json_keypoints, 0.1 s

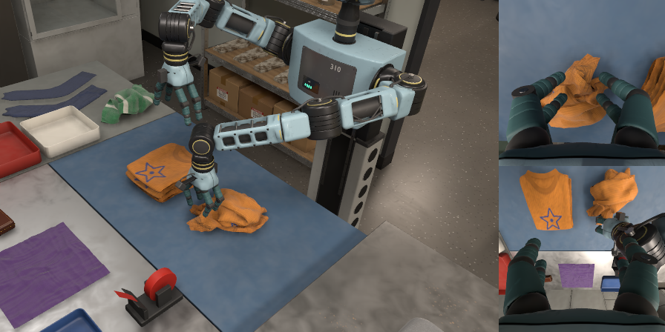R 547 -158 350, 0 0 -100, 0 100 0, 112, tips 19 -66 131, 19 66 131, -19 66 131, -19 -66 131. L 553 -48 90, 0 0 -100, 3 -100 0, 46, tips 19 31 131, 19 -31 131, -19 -31 131, -19 31 131. Base. Camera 1217 715 994, -59 -53 -60, -70 71 7
{"right": {"points": [547.3, -158.4, 470.1, 547.1, -224.3, 350.1, 547.1, -92.6, 350.1], "thumb": [18.6, -65.8, 131.2], "index": [18.6, 65.7, 131.2], "middle": [-18.6, 65.7, 131.2], "ring": [-18.6, -65.7, 131.2]}, "left": {"points": [553.3, -48.0, 210.0, 553.8, -80.8, 89.9, 551.8, -14.9, 90.0], "thumb": [18.6, 31.2, 130.9], "index": [18.6, -30.9, 130.9], "middle": [-18.6, -30.8, 130.8], "ring": [-18.6, 31.0, 131.0]}, "base": [0.0, 0.0, 0.000]}

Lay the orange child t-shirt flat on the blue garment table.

{"right": {"points": [547.4, -158.0, 470.2, 547.0, -224.1, 350.3, 547.0, -92.4, 350.1]}, "left": {"points": [556.1, -50.9, 207.5, 554.1, -87.4, 87.6, 558.1, -14.6, 87.5], "thumb": [18.6, 36.0, 130.9], "index": [18.6, -35.3, 130.9], "middle": [-18.6, -36.0, 130.8], "ring": [-18.6, 36.2, 131.0]}}
